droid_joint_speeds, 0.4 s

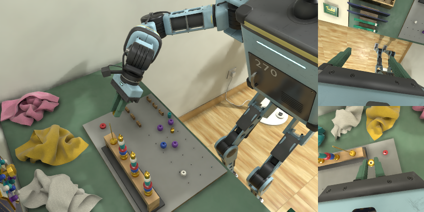R joints 97 45 -65 103 53 -84 -127, 618 -240 136, 52 0 -86, 0 -100 0, 19. L joints 23 128 29 119 134 -89 40, 356 325 352, 0 0 -100, 0 -100 0, 110. Torso joints 400. Base. Camera 821 311 743, -40 -57 -72, -82 57 0

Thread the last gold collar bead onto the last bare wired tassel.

[0.35, -0.42, -0.04, -0.23, 0.10, -0.28, 0.11, 0.90, 0.01, 0.00, 0.01, -0.01, 0.01, -0.01, 0.00, 0.00, -0.004, 0.000, 0.000, 0.000]
